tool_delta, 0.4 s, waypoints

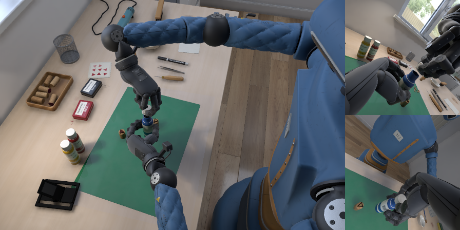R -85 681 519, -8 97 -23, 78 -8 -62, 21, tips 18 27 123, 25 65 124, 6 64 124, -14 43 57. L -90 756 502, 21 32 92, 97 0 -23, 30, tips 17 -22 123, 25 -67 125, 6 -68 124, -14 -43 56. Camera 863, -1 81 58, 100 1 0

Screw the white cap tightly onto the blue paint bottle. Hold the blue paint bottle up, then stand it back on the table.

R499503503500500500485t500510498i500495499m500495498r500500500 L500500500500500500485t501490498i500505499m500505498r500500500
